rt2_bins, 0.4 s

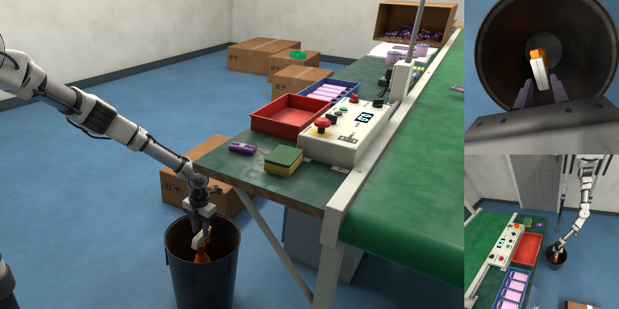R 727 -121 354, 0 0 -100, 1 -100 0, 35. Camera -21 -744 1167, 74 49 -47, 56 -83 1

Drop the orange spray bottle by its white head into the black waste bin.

0 128 128 132 130 129 128 35
